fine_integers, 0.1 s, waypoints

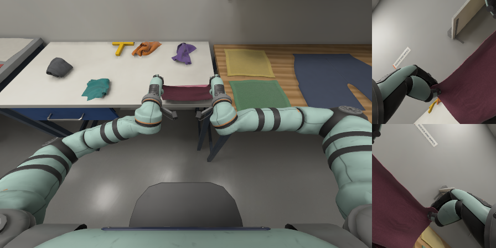R 551 -106 944, 76 0 -65, 65 0 76, 0, tips 13 36 102, 17 46 104, 3 46 103. L 551 101 943, 75 0 -66, -66 0 -75, 0, tips 13 -36 103, 17 -47 105, 4 -45 103. Base. Head 0 50. Camera 159 0 1306, 50 0 -87, 0 -100 0
55072,-10605,94399,17073,17100,7870,0,1279,3646,10205,1689,4633,10399,346,4639,10312,55120,10086,94318,-17109,17143,-7772,0,1279,-3584,10285,1696,-4681,10500,354,-4506,10330,0,0,0,-6,8726

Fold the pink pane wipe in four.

55581,-10606,99162,18171,18190,6623,0,1414,4497,9819,1668,3941,10131,355,4485,10246,55654,10101,99038,-18133,18180,-6558,0,1463,-4707,9807,1662,-3682,10112,357,-4505,10285,-34,-4,0,52,8711
